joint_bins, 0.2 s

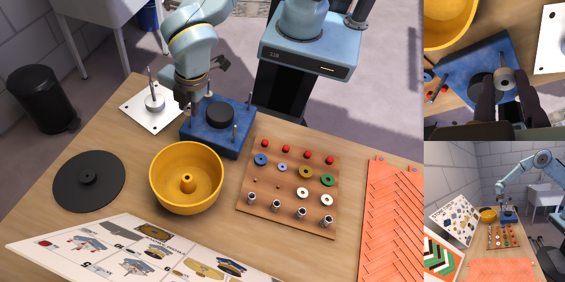R joints 9 44 -9 84 -9 62 -26, 628 -151 123, 0 0 -100, -20 -98 0, 24. Torso joints 540. Base. Camera 1013 39 605, -54 -20 -82, -38 93 3

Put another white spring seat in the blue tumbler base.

128 130 128 129 129 125 129 1 128 128 128 128
